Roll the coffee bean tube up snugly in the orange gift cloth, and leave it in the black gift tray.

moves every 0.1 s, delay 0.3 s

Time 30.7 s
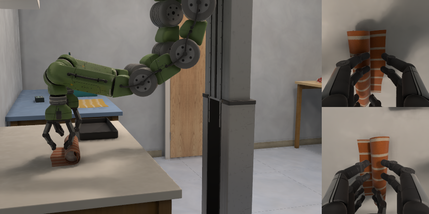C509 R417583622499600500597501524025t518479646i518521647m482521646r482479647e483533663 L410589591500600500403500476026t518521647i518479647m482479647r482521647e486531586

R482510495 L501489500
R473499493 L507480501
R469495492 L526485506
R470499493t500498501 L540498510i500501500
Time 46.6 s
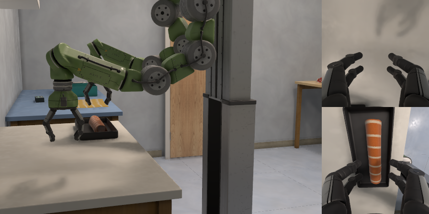C509 R424567711500600500596500527065t518460647i518541647m482541647r482459647e494523683 L422573558500600500403500476059t519537647i518462647m482462646r482538647e495529574

done
